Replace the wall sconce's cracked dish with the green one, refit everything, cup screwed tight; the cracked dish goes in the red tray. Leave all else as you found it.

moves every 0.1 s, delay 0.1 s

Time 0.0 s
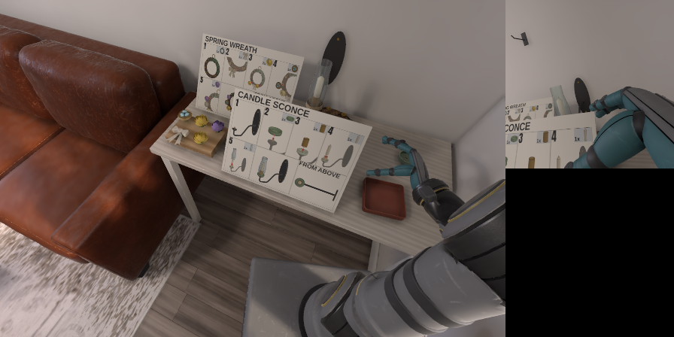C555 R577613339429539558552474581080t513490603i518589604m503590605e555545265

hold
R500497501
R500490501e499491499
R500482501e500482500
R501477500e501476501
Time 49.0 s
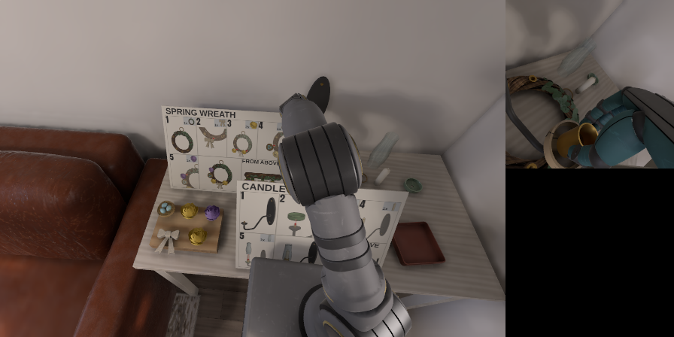C555 R554644366500600500599500514023t513520605i517555606m503555605e522560294

R500500500500434500500
R499500500500440501500t500518495m500496498
R499500500500447501500
R500500500501458501500
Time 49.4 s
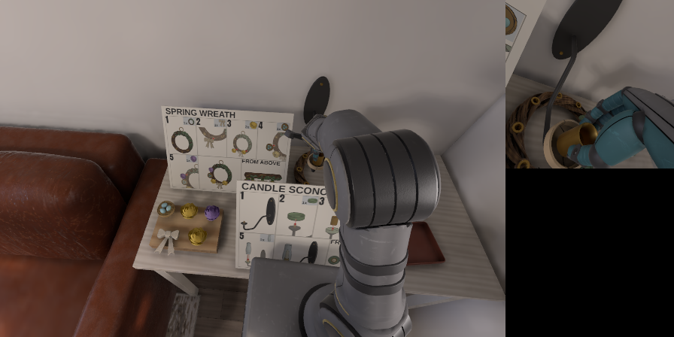C555 R553645366500600499550501586023t513520604i518555606m503556605e535549281

R501500500501468501500
R501500500500475500500
R501500500500477500500
R501500500500478501500e531501498
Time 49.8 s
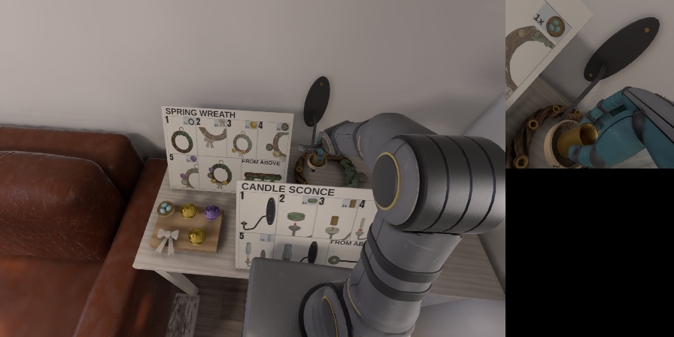C555 R553645366500600500518500598023t513520604i518555606m503556605e544547280

R501500500500478501500
R500501500499474501500
R500500500499469501500e547510500
R500500500500465502500
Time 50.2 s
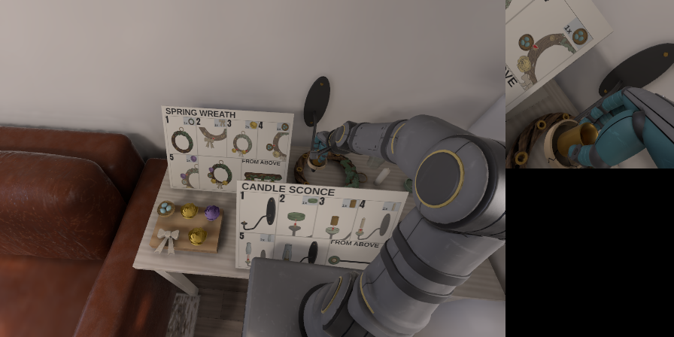C555 R553645366501600499487501599023t513520604i518556606m503556605e556548279

R500499501500461502500
R500499501500450502500
R500499501500439502500e551540517
R501499500500433502500t500517495
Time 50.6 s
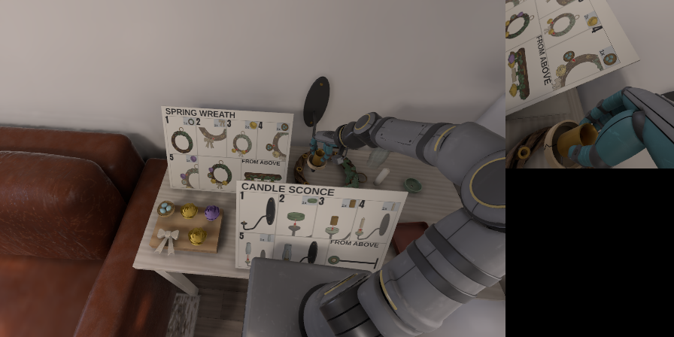C555 R552645366501600500437501577023t513520604i517555606m503556605e574555280

R501499500500431502500
R501499500499430501500
R501500500499430501500
R501500500499430500500
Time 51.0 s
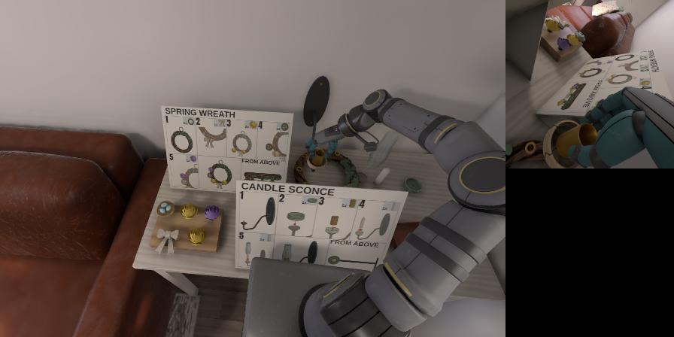C555 R552644365500600501400500500023t513520604i518555606m503555605e585571292

R501500500499434500500
R501500500499455500500
R500499500499478500500
R500499500t498517495m501496499
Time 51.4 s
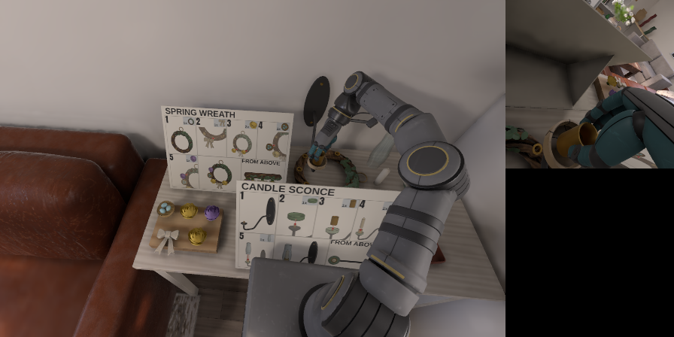C555 R553644365499600501425500434023t513520604i518555606m503555605e578584307

hold
hold
Rt499509498i500493498m500498499
Rt501500500i499500500m499500500
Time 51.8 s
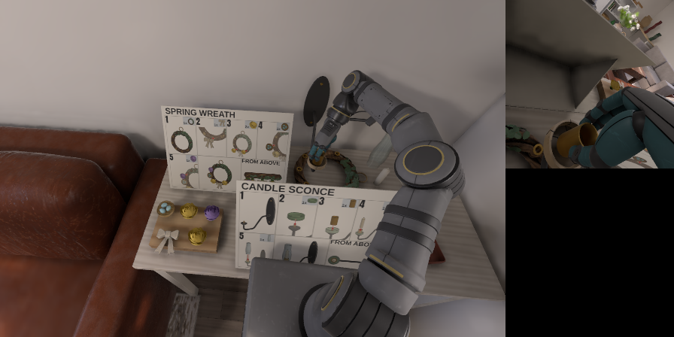C555 R553644365500600501427500432023t512520604i518556606m504556605e577585308

Rt501499500i500501500m500501500
Rt500498500i500501500m500501500
Rt500498500i500502500m500502500
Rt500498500i500502500m500503500
R500500500t500495500i500508499m500506500
Rt500497500i500506499
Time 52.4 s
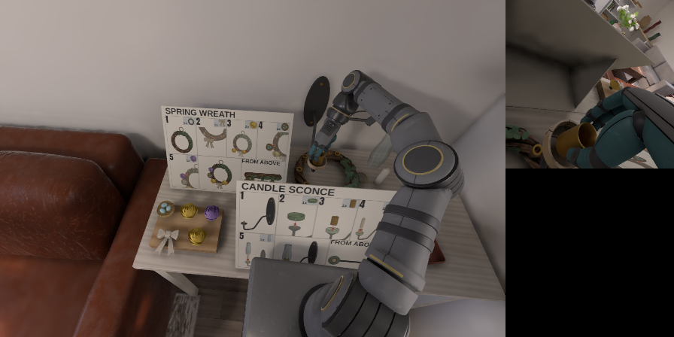C555 R553644365500600500426500432030t513517604i518559606m503559605e577585308

Rm500504500
Ri500501500
R500500500500514500500
R500500500500537500500
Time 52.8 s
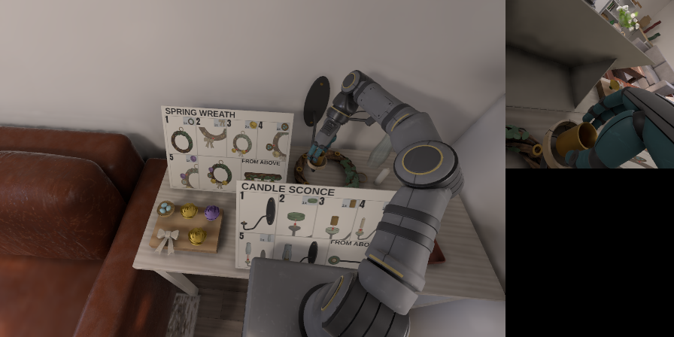C555 R553644365500600500426500433038t513514604i518565605m503564605e577585308

R500499500500558500500t500501500
R500498500500568500500
R500498500500571501500
R500499500500571501500
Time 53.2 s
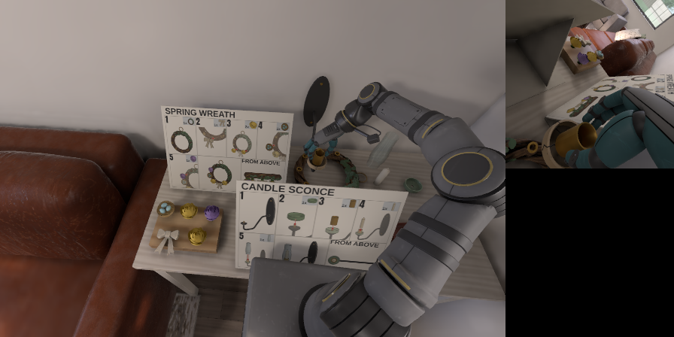C555 R552644366501600500400501497037t513515604i518565605m503564605e584576297

R501500501500571501500
R501500501500571500500
R502500501500564500500
R501500500500553500500
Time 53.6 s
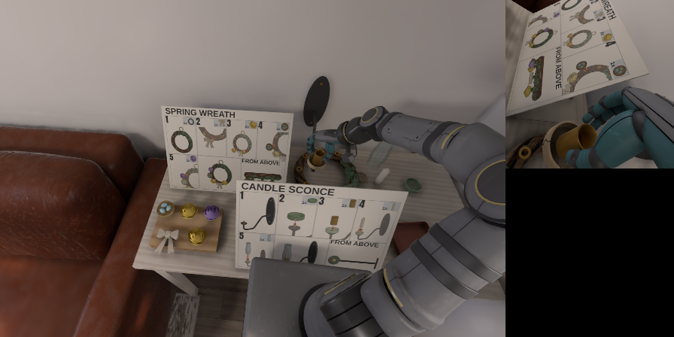C555 R552644366500600499436501577037t513515604i518565605m503564605e579559282

R501500500500543500500
R501500500500538500500
R501499501501533499500e455488500
R501498501501528499500
